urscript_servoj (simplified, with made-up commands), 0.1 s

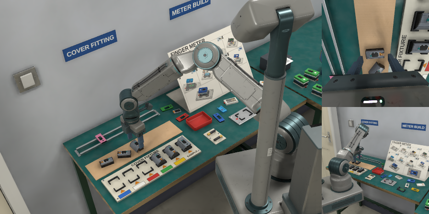R joints -30 59 44 82 -45 57 -33, 397 497 45, 1 0 -100, -88 -48 -1, 69. Torso joints 530. Base. Camera -796 545 1174, 77 -11 -63, -21 -98 -8
servoj([-0.5231, 1.0227, 0.7665, 1.4366, -0.7913, 0.9999, -0.5825])
rq_move(96)
set_torso([0.530])
set_base([0.000, 0.000, 0.0000])

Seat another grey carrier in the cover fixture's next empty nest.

servoj([-0.5336, 1.0455, 0.7497, 1.4320, -0.8016, 0.9783, -0.5687])
set_base([0.000, 0.000, -0.0004])
